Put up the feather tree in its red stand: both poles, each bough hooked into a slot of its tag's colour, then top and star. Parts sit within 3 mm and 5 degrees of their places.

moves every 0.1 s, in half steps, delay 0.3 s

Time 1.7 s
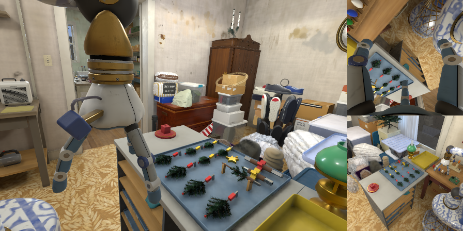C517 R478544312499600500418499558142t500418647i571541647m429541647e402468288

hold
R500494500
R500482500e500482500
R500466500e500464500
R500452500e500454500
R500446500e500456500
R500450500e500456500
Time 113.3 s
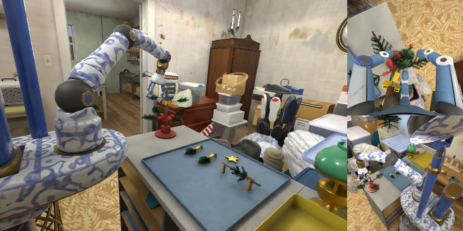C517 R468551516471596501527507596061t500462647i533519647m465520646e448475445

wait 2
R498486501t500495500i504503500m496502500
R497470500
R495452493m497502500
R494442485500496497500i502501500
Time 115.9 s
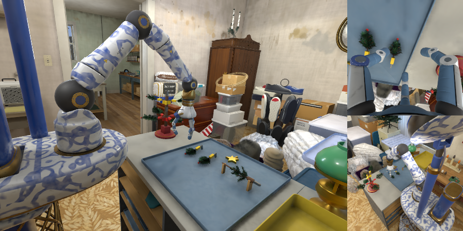C517 R521586452499600500459499591076t500454647i540523647m460523646e469469423

hold
R500498500
hold
hold
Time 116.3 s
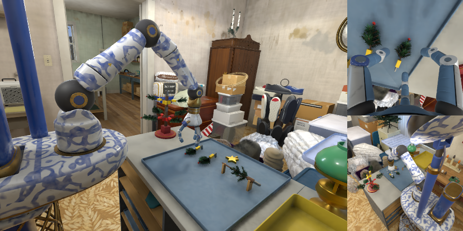C517 R527593450499600500452500588076t500454647i540523647m460523646e475474423

R500508500500498500500
R500518500
R500534497500498500500
R500544497500498500500
R500548500
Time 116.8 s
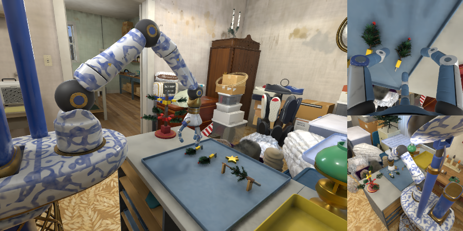C517 R527593450500600500452500587076t500454647i540523647m460523646e475474423

R500546500
R500536500
R500522500
R500510500
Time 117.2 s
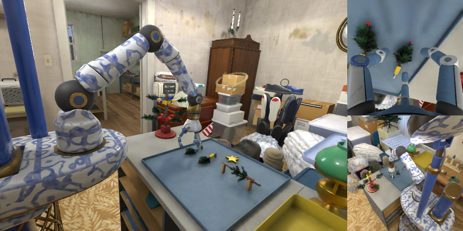C517 R527601450499600500450500587076t500454647i540523647m460523646e478479425

hold
hold
Rt500503500i498498500m502499500
Rt500505500i496497500m504498500
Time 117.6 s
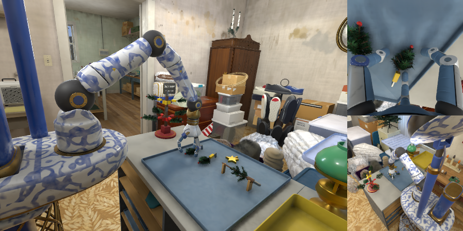C517 R527607450500600500450500587076t500454647i540523647m460523646e481482426

Rt500505500
Rt500505500i495498500m504498500
Rt500506500i495498500m504498500
Rt500506500i495498500m504498500
Rt500506500i496497500m504498500
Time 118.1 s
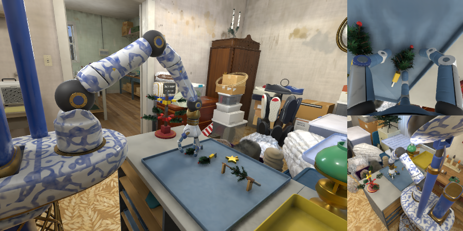C517 R527607450500600500450500587068t500459647i537521647m463521646e481482426

Rt500506500i496497500m504498500
Rt500500499i499499500m499500500
Rt500504499i496497499m504497499
Rt500508497i491495497m509494497
hold
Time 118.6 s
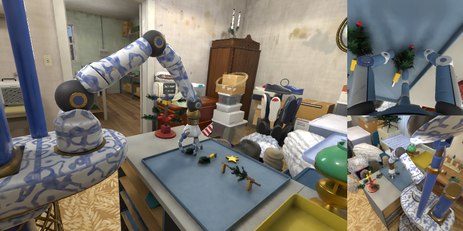C517 R527607450500600500450500587058t500465647i532519647m467520647e480482426

hold
Rm508494498
R499498498
R500484500
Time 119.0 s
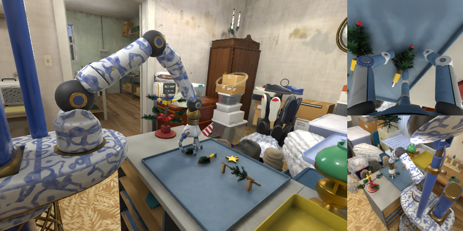C517 R527607450500600500450500587056t500466646i530518646m468520646e480482426

R500464500
R500440500
R500422500
R500430500e469460490
R498452501500500500500
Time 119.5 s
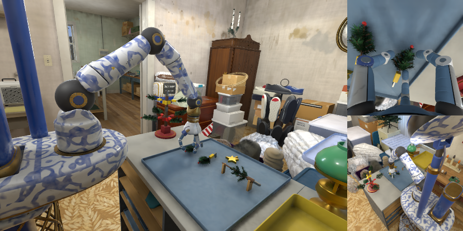C517 R527602450500600500450500587056t500466646i530518646m468519646e479480425

R500476500
hold
hold
hold
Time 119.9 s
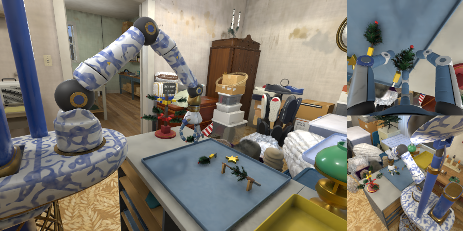C517 R527589450500600500450500587056t500466646i530518646m468519646e474472423

R490482507498494501500
R477462516498488501500
R459434532496480501500
R444416545494474502500
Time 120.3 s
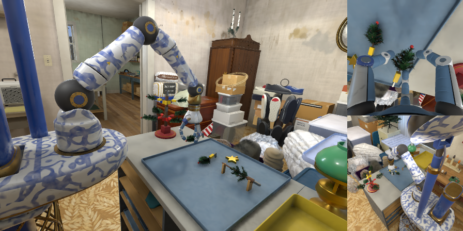C517 R527589450500600500450500587056t500466646i530518646m468519646e473472422

R435404554492468503500
R431404559492466506500
R429406563492464506500
R426410565489462505500
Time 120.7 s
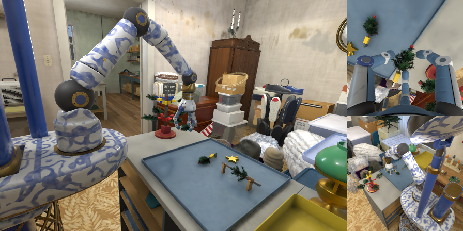C517 R517574457499600497437502578056t500466646i530518646m468519646e465465422

R423416567487460506500
R422424570486460508500
R425440571483460507500
R431456569481462508500m508493498
